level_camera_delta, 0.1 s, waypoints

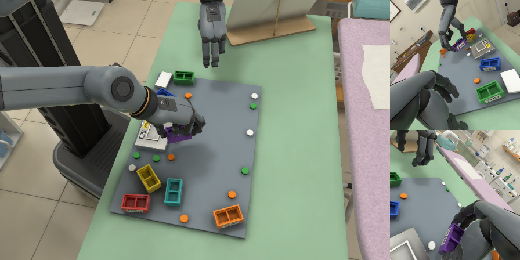R -55 589 393, 1 100 -1, 98 0 21, 51, tips 17 14 124, 27 82 125, 6 82 125, -14 42 57. L 22 586 644, 0 100 0, -12 0 99, 49, tips 17 -14 124, 27 -80 125, 6 -80 124, -13 -40 66. Base. Camera 674, -2 83 55, 100 2 0

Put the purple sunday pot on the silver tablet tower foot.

R480498518500431501486t506540488i498479496m500480495r500501499 L501500500500500500499t500500500i500501500m500500501r500500500 B500500500
